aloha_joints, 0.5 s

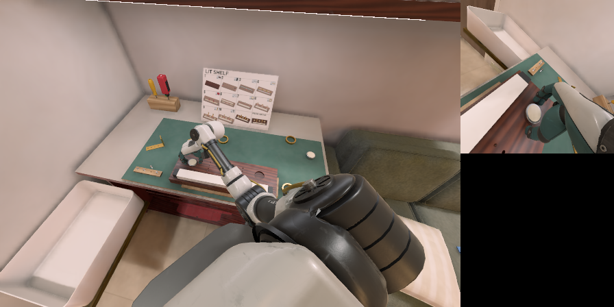R joints 20 7 90 36 -83 -46, 520 -187 64, 2 3 -100, 65 76 4, 53, tips 15 12 124, 24 80 126, 7 80 126, -10 41 66, -21 40 59. Torso joints 416. Base. Head -38 52. Camera 54 -49 711, 48 -38 -79, -61 -79 0
[0.357, 0.123, 1.563, 0.627, -1.445, -0.808, 0.55, 0.015, 0.012, 0.124, 0.024, 0.080, 0.126, 0.007, 0.080, 0.126, -0.010, 0.041, 0.066, -0.021, 0.040, 0.059, 0.416, 0.000, 0.000, 0.000, -0.662, 0.907]

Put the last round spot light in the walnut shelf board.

[0.397, 0.137, 1.693, 0.637, -1.583, -0.712, 0.57, 0.015, 0.012, 0.124, 0.024, 0.082, 0.126, 0.007, 0.082, 0.126, -0.010, 0.040, 0.066, -0.021, 0.039, 0.060, 0.416, 0.000, 0.000, 0.000, -0.660, 0.907]
